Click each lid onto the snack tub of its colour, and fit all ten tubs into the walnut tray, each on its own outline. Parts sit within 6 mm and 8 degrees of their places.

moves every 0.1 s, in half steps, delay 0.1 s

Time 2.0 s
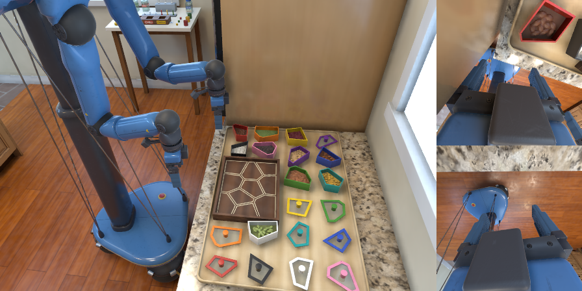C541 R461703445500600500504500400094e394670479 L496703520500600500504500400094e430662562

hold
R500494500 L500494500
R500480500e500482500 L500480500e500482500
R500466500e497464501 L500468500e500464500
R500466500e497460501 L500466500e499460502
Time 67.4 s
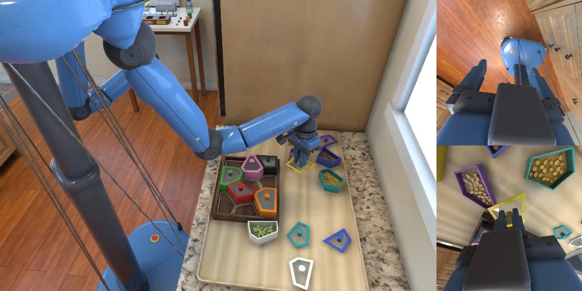C541 R568699457499600499547500412016e494653434 L432699540500600500562500421094e371660492

R519498615501558498500
R518500611503558499500
R516500599503554499500
R512500572502540501500
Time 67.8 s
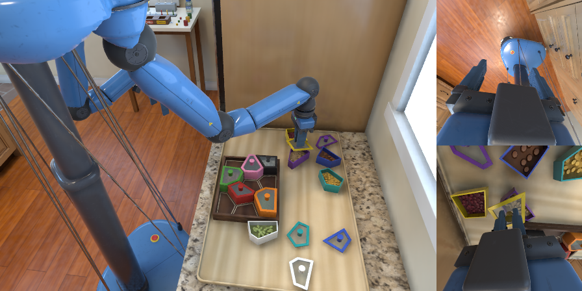C541 R572700484500600499500499400016e502646446 L432699540500600500562500421094e371660492

R508498544500526500500
R503498519501512498500
hold
hold
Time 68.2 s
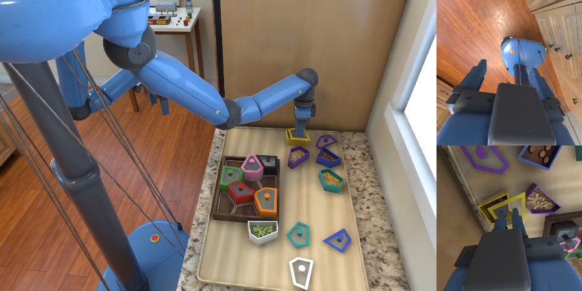C541 R573699491500600500488500401016e504643450 L432699540500600500562500421094e371660492

hold
R500506522499502502500
R500512543
R500514543
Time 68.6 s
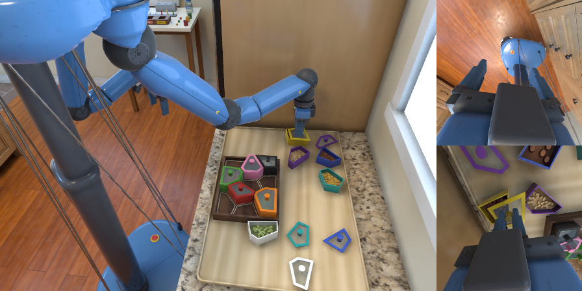C541 R573700494499600500487499401016e506641453 L432699539500600500562500421094e371660492

R500514528
R501512513
R501512503
R500512500
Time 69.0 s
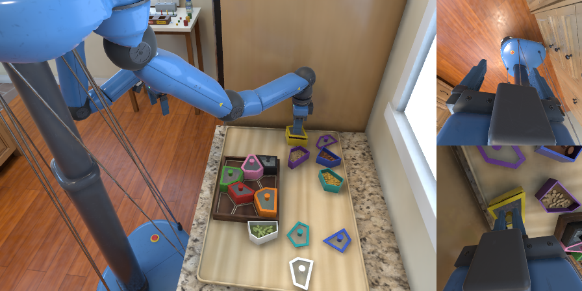C541 R573704499499600499487499401016e507639455 L432699540500600500562500421094e371660492

R498512499
R500514500
R500518500
R498524499
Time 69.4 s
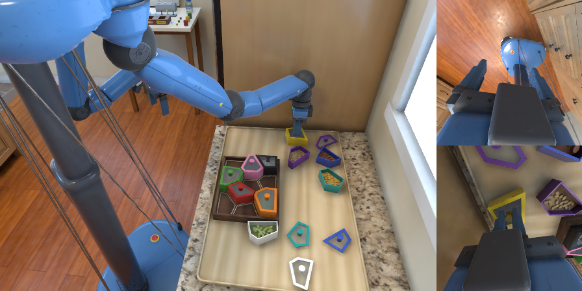C541 R573706499500600500487500401016e507638455 L432699540500600500562500421094e371660492

R498530499
R498532499
hold
hold
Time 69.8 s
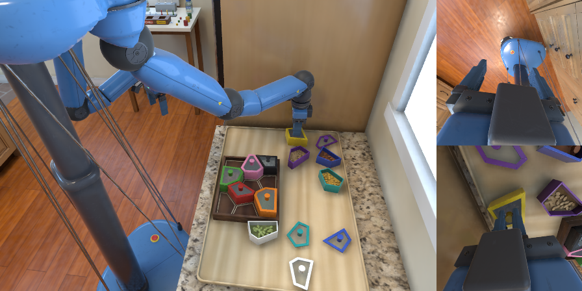C541 R573706499501600500487500401016e507638455 L431699539500600500562500421094e371660492

R498512499
R495490496499496502500
R477456487499486502500
R458420475500476500500
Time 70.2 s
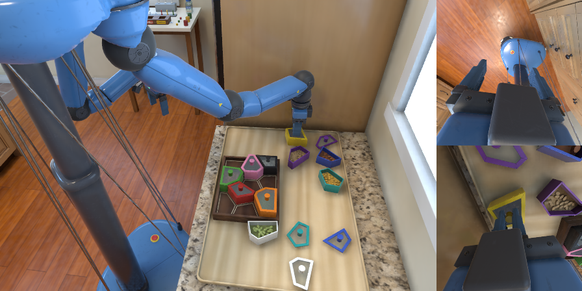C541 R571703498500600500492500400016e504642453 L433699540500600500562500421094e371660492

R432414460500464500500
R414420451500452500500
R409438446502448494500
R410464445506450485500
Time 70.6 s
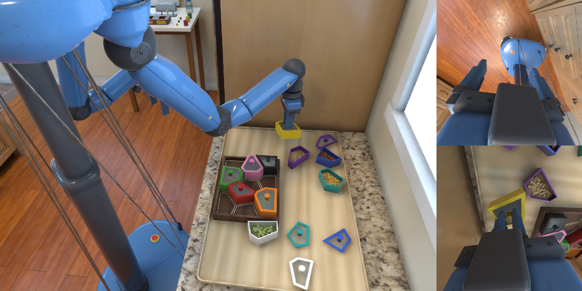C541 R557687490502600501520501402016e491652445 L432699540500600500562500421094e371660492

R408480444507448481500
R402490439505442483500
R393496433500438485500
R387498433496436490500
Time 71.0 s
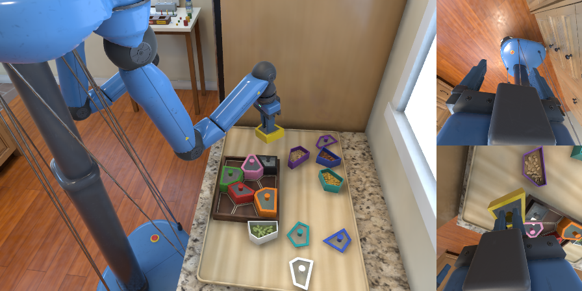C541 R536683476513599509558500419016e467662428 L433699540500600500562500421094e371660492

R390500435492436493500
R405508442490442498500
R424518454488452502500
R455524473491470505500
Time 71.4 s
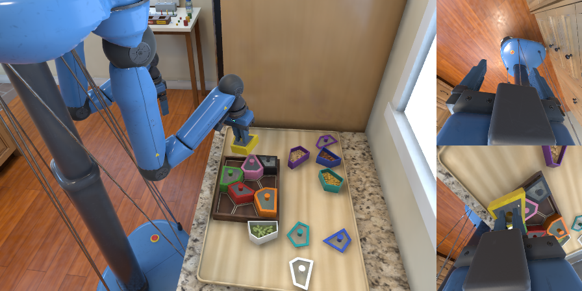C541 R514684463513599510588493452016e447662415 L432699539500600500562500421094e371660492

R481526488493486508500
R495516496495494507500
hold
hold
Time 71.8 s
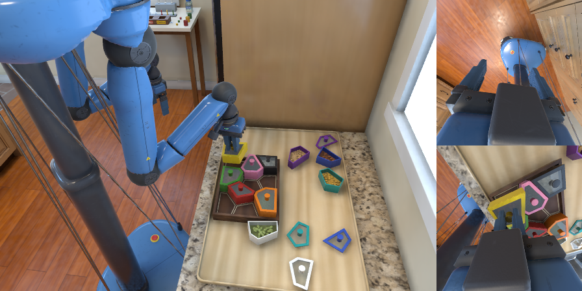C541 R510688460508599506593495463016e446662414 L432699540500600500562500421094e371660492

hold
hold
hold
hold
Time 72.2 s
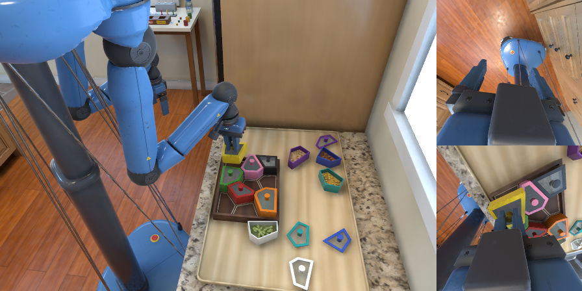C541 R510688460508599506593495462016e446662414 L432699540500600500562500421094e371660492

R502508501497500501500
R502516501497500503500
R504526501495500507500
R504536501494500510500
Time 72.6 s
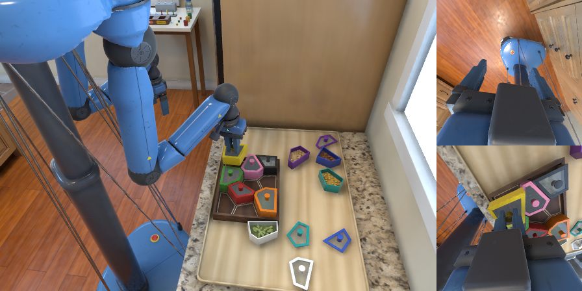C541 R511693460504600503593497463016e447662414 L432699540500600500562500421094e371660492

R504540501494500509500
R502540501495500507500
R500530500
R500518500500500500510
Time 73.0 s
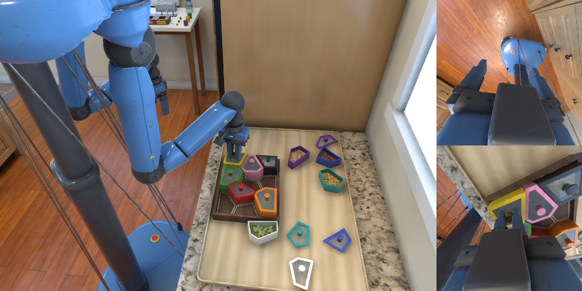C541 R511700461500600500593500463016e448662416 L432699540500600500562500421094e371660492

R500508500500500500504
R498502499
hold
hold
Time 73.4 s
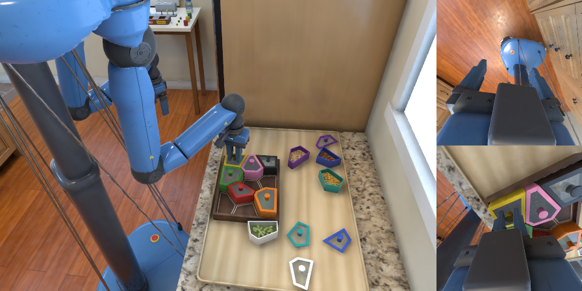C541 R511702461500600500593500463020e448662415 L432699540500600500562500421094e371660492

hold
hold
R500500500
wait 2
R500492500500500500513
R500482500
R500472500501500498500
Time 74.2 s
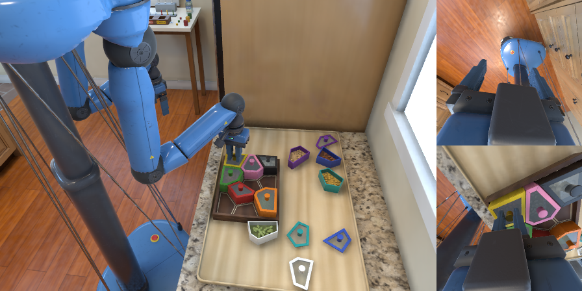C541 R511700461500600500593500463027e448662416 L432699540500600500562500421094e371660492

R501468496503502497500
R510476476503514497500
R519488452501532496500
R533494423501552498500
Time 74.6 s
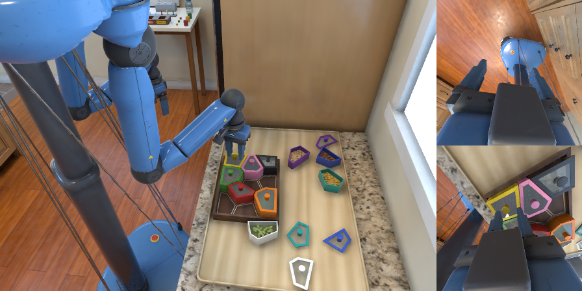C541 R513695455503600502587498452033e447662416 L432699540500600500562500421094e371660492

R543498399500568500500
R548500386500576500500
R549500382500576500500
R549500384498574499500
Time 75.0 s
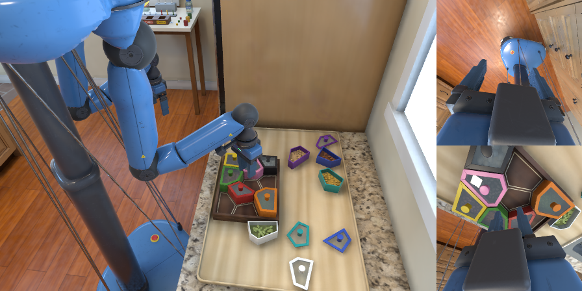C541 R524694431503600502549500413033e447663420 L432699540500600500562500421094e371660492

R549502384498572499500
R549502382500570500500
R549504382499566502500
R550512380499562504500
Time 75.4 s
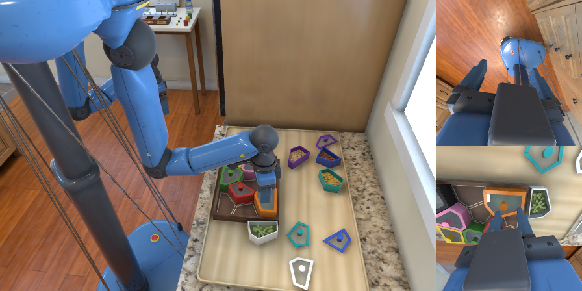C541 R535695406503600500498500400033e459663420 L432699540500600500562500421094e371660492

R550522380500558506500
R551528383500554504500
R551530383499550502500
R548530386498546499500
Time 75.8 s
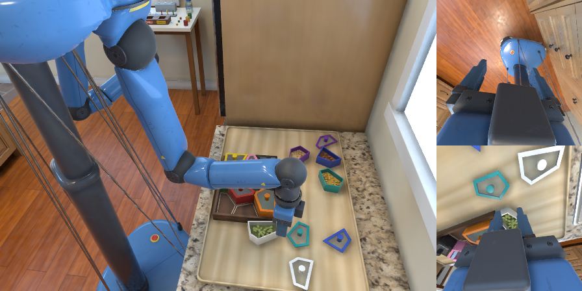C541 R547702376499600501453501412033e476660412 L432699540500600500562500421094e371660492

R543526397498542499500
R533520423498530499500
R522512451498518499500
R512504477498510499500
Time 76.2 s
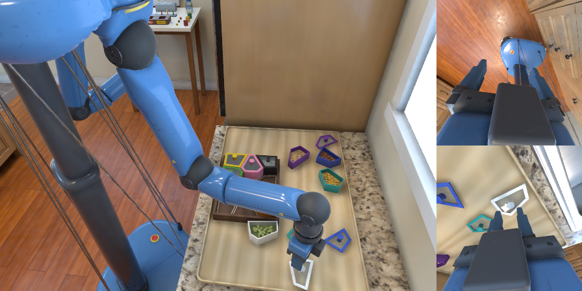C541 R554706361500600501436500423033e486656403 L432699539500600500562500421094e371660492

hold
hold
hold
hold
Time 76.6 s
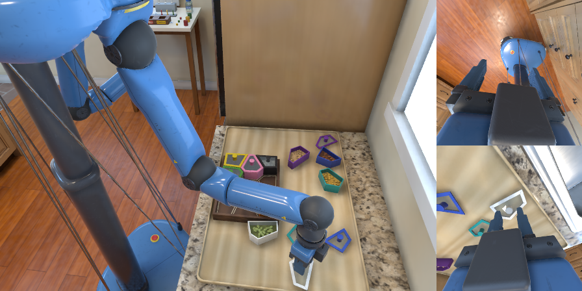C541 R554706361500600500436500423033e486656402 L432699540500600500562500421094e371660492

R500528500
R499552502500498500467
R499542502
R500518500
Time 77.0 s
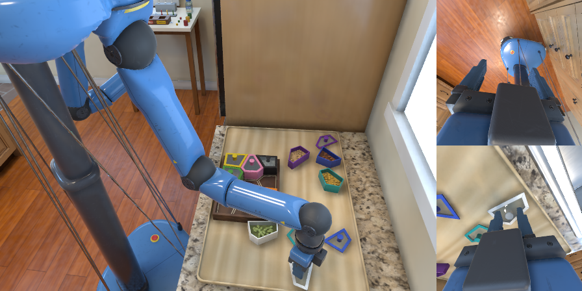C541 R554713361500600500436500423033e486656403 L432699540500600500562500421094e371660492

R500504500
hold
hold
hold
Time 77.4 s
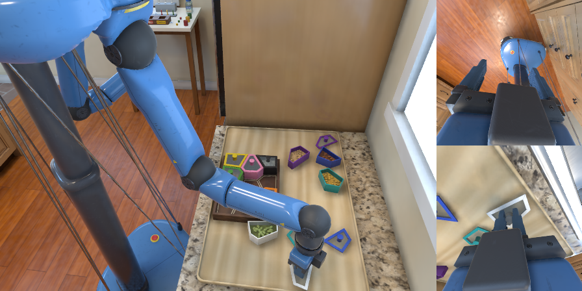C541 R554714361500600500436500423016e486656403 L432699540500600500562500421094e371660492

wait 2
R499486504500496500500
R495470507500488500500
R488454519500464500500
R483444532500440500500
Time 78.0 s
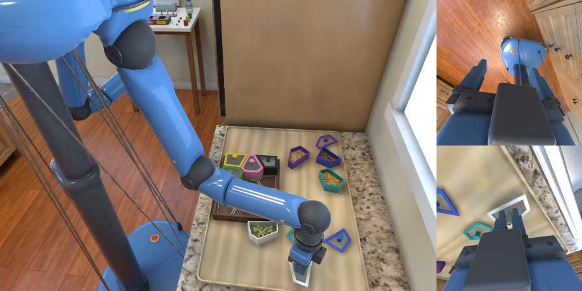C541 R553708363500600500448500415016e484657404 L432699540500600500562500421094e371660492

R478450543500420500500
R474462550500408500500
R471480551500402500500
R473494552499400502500
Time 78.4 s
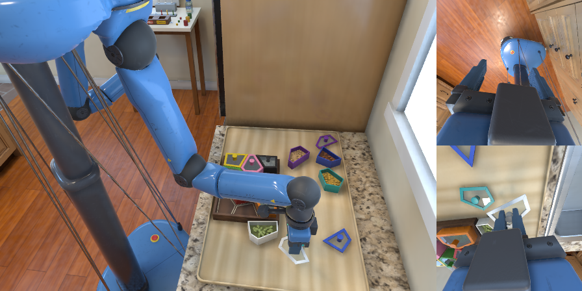C541 R547700374501600500512500401016e478659409 L432699540500600500562500421094e371660492

R473500552501400503500
R473500552502400501500
R474500550500404500500
R476500544500412500500
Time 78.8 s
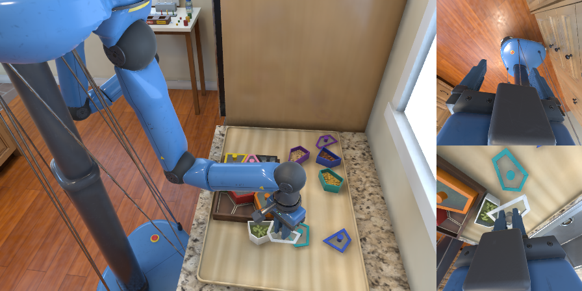C541 R541699385500600500577500437016e470662415 L432699540500600500562500421094e371660492

R483500532500434500500
R488500519500458500500
R494500509502480501500
hold
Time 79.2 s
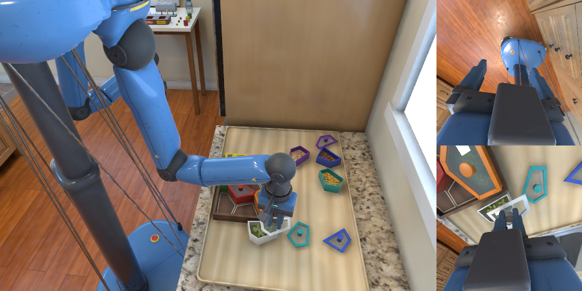C541 R538699390500600500595500468016e466662417 L432699540500600500562500421094e371660492

R500500500500500500500
R500500500
R497500501
R479504504
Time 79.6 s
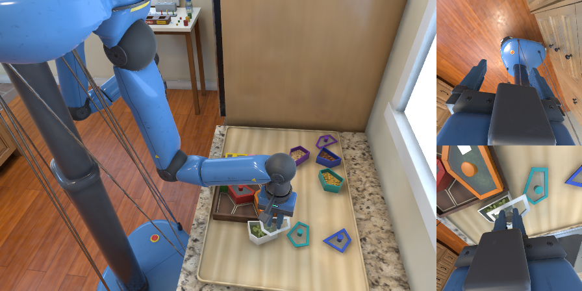C541 R538700390500600500595500468016e466662417 L432699540500600500562500421094e371660492

R460510508
R460514508
R472514506
R486514503
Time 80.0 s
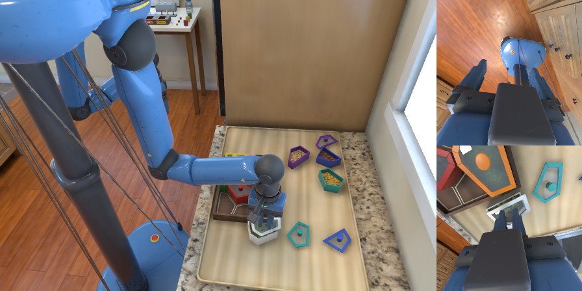C541 R530702392500600500595500468016e458663420 L432699540500600500562500421094e371660492

R497514501
R502514501
R502514501
R500514500
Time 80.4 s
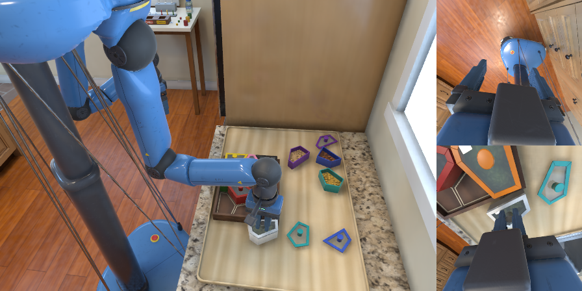C541 R530706392500600500595500468016e457663420 L432699540500600500562500421094e371660492

R498516499
R498524499
R498530499
R500530500
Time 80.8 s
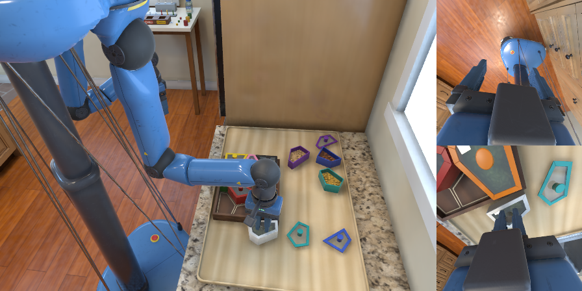C541 R530706392501600500595499468016e457663420 L432699540500600500562500421094e371660492

hold
hold
R500510500
R500488500
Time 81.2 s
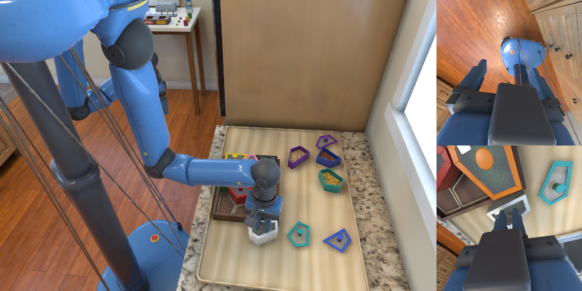C541 R530706392500600500595500468016e457663420 L432700540500600500562500421094e371660492

R499454502498500499500
R498420506497504492500
R494408521497518481500
R495414539497536475500
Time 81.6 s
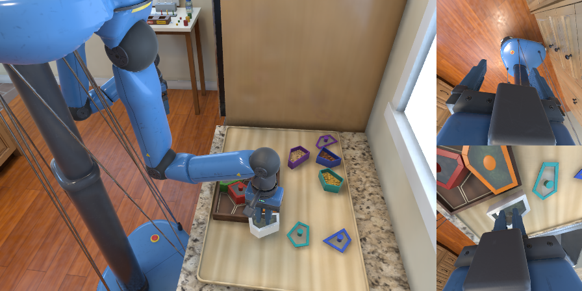C541 R530690395510599497590490459016e456663421 L432699540500600500562500421094e371660492

R502440555502554479500
R511468565510566487500
R518488568516570491500
R520498568517572494500
